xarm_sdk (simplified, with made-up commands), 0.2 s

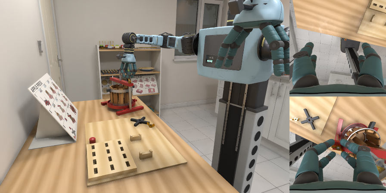R 344 -472 1024, 7 1 -100, 31 -95 1, 12, tips 19 -15 131, 19 13 130, -19 16 130, -19 -13 131. L 409 291 1167, 0 0 -100, 0 -100 0, 112, tips 19 66 131, 19 -66 131, -19 -66 131, -19 66 131. Base. Camera 814 512 1212, -49 -82 -28, -86 51 0
right.set_servo_cartesian([344.2, -471.7, 1023.9, 179.5, -4.2, 18.3])
right.set_gripper_position(90)
right.move_thumb(18.7, -14.7, 130.8)
right.move_index(18.6, 13.4, 130.4)
right.move_middle(-18.6, 15.9, 130.4)
right.move_ring(-18.6, -13.1, 130.5)
left.set_servo_cartesian([409.4, 290.5, 1167.0, -179.9, 0.1, 0.0])
left.set_gripper_position(850)
left.move_thumb(18.6, 66.1, 131.0)
left.move_index(18.6, -66.1, 131.1)
left.move_middle(-18.6, -66.1, 131.1)
left.move_ring(-18.6, 66.1, 131.0)
base.move(0.0, 0.0, 0.0)

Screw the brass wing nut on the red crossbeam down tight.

right.set_servo_cartesian([336.3, -475.5, 1022.7, 180.0, -0.8, 54.3])
right.set_gripper_position(120)
right.move_thumb(18.7, -16.1, 131.2)
right.move_index(18.6, 16.1, 131.3)
right.move_middle(-18.6, 16.8, 131.1)
right.move_ring(-18.6, -15.7, 131.4)
left.set_servo_cartesian([409.3, 290.9, 1166.9, -180.0, 0.0, 0.0])
base.move(0.1, -0.1, 0.0)
